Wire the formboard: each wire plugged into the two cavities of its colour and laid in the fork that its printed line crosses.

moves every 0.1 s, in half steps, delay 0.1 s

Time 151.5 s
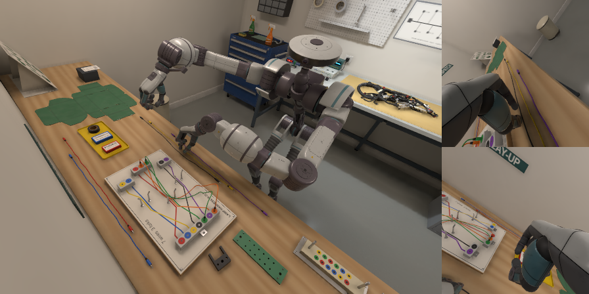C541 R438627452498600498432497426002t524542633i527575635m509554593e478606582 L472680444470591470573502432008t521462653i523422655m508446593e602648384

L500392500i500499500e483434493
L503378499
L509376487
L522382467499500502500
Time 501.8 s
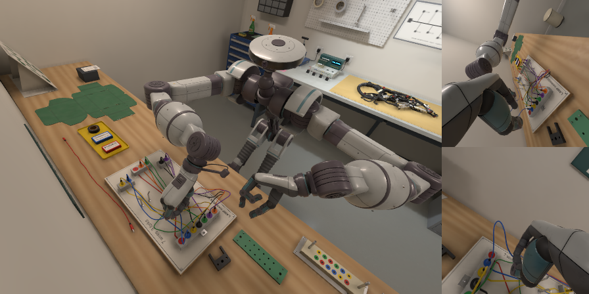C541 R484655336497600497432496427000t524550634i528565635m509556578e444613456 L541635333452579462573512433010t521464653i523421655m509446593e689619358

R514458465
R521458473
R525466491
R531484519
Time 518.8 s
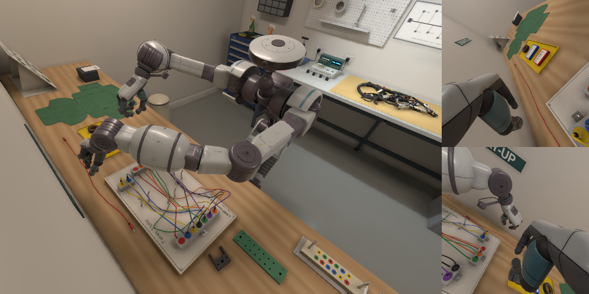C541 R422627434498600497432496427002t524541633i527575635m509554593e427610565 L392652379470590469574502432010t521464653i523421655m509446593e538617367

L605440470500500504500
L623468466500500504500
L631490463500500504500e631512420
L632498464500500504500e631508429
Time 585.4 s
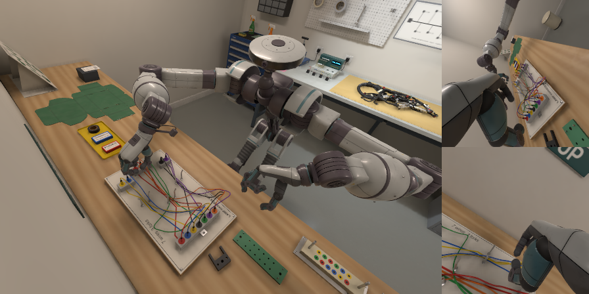C541 R438656375498600498432497427000t524541633i528567635m509554593e423617506 L545635342452580462573512433038t522482644i523402645m508446593e695617363

R498532478t500505500
R498524483t500505500
R497516489t500505500
R499512493t500505499
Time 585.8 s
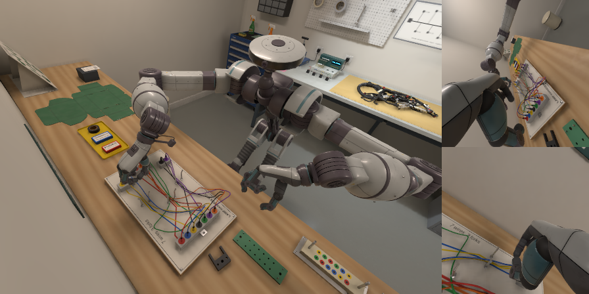C541 R438662371497600498432497427000t524547634i528565635m509554593e424620503 L545635342452579462573512433038t522482644i523402645m508446593e695617363

R499520497t500502498i500497499
R500536500m500500497
R499552502t500501499m500499496
R497562501i500498499m500500496
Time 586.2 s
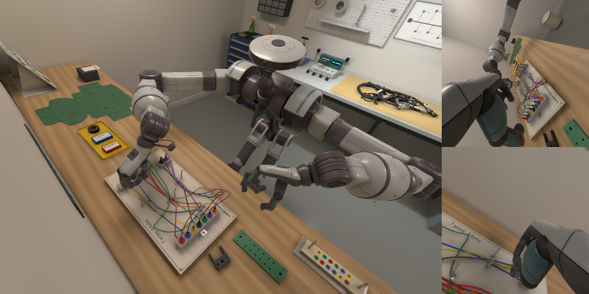C541 R438667370497600498432496427000t524548633i528564635m509554591e424623503 L545635342452579462573512432038t522482644i523402645m508446593e695617363

R493566501m500500496
R487562502t501506497i501495497
R486552504t502514493i503487492m500500498e500518509
R487538502t503521488i504481487m500500497
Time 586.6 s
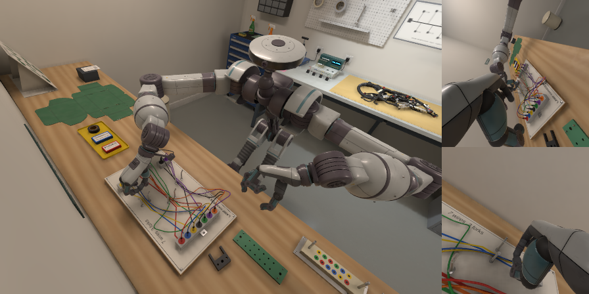C541 R436680371497600498432497427000t524548633i528564635m509554586e424629504 L545635342452579462573512432038t522482644i523402645m508446593e695617363

R492520502t504522487i505481486m500500496
R499508502m500500496
Ri504481486m500500496
Rm500501497
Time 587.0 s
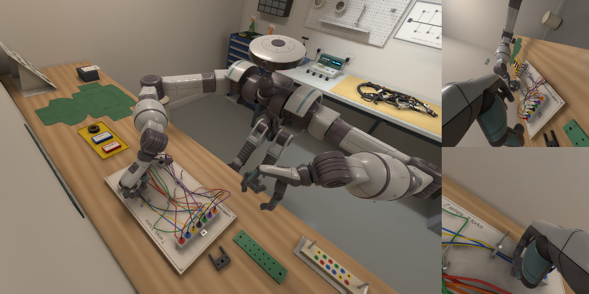C541 R435684371497600498432496427000t524550633i528563634m509554582e424629505 L545635342452579462573512432038t522482644i523402645m508446593e695617363

hold
Rm500501498
hold
hold
R500484500
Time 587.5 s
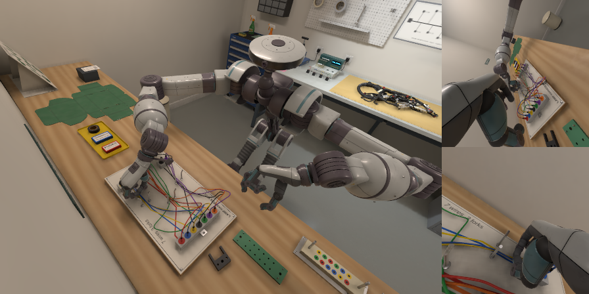C541 R435684371497600498432496427000t524550633i529563634m509556579e424629505 L545635342452579462573512432038t522482644i523402645m508446593e695617363

R500464500
R500430500
R501404503
R507382517
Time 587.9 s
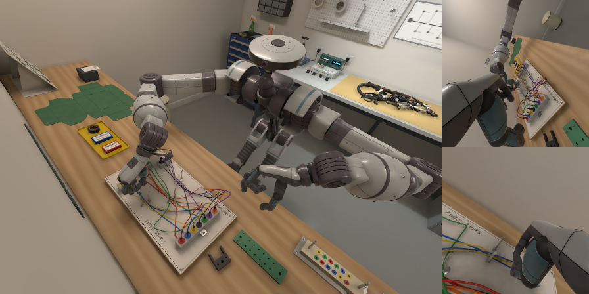C541 R435671371497600497432496427000t524550633i529563634m509556578e423624505 L545635342452579462573512432038t522482644i523402645m508446593e695617363

R514382537i504481487
R527400569t503512493i502490492m500500503
R537420592t501495499i499509499m500500507e491458568
R540436608t500481502i497523501m500499513e492464584
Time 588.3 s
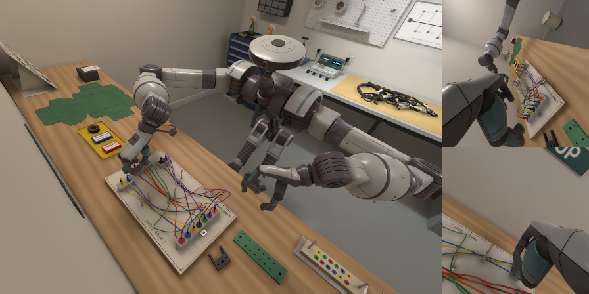C541 R440650384497600497432496427000t524550632i528565633m509555582e422614514 L545635342452579463573512432038t522482644i523402645m508446593e695617363

R542442608t500480502
R539452598t499484503i498516502
R533462579t500494499m499500503
R521474554i500502500
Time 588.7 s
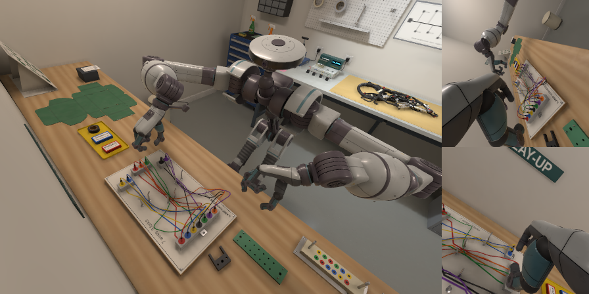C541 R448640404497600496432495427020t524530634i525587635m509554592e421610529 L545635342452579463573512432038t522482644i523402645m508446593e695617363

R513486532m500500501
R506494514i500499500
Rt500501500
hold
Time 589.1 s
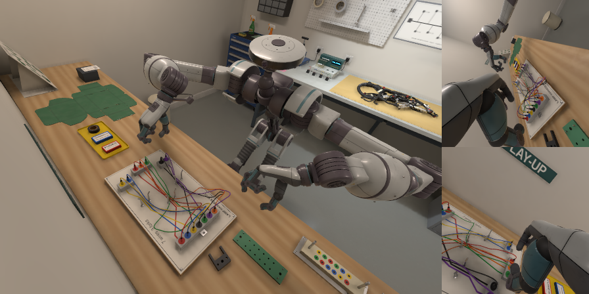C541 R449637408497600497432496427020t524530633i525587635m509554593e421609533 L545635342452579462573512432038t522482644i523402645m508446593e695617363

hold
hold
hold
hold
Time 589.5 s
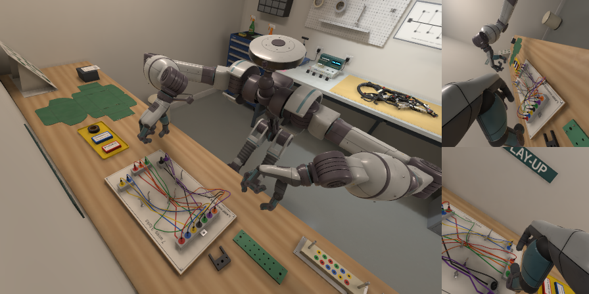C541 R449638408497600498432496427020t524530633i525586635m509554593e421609532 L545635342452579462573512432038t522482644i523402645m508446593e695617363

hold
hold
hold
hold
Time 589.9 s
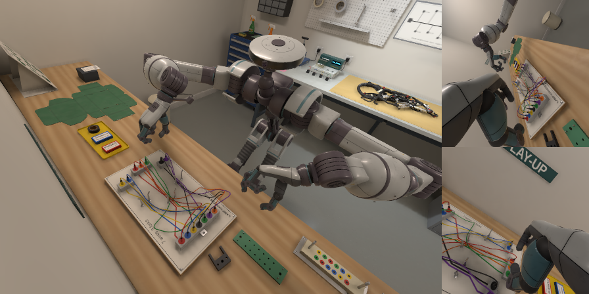C541 R449638408497600498432496427020t524530633i525586635m509554593e421609532 L545635342452579462573512432038t522482644i523402645m508446593e695617363

done
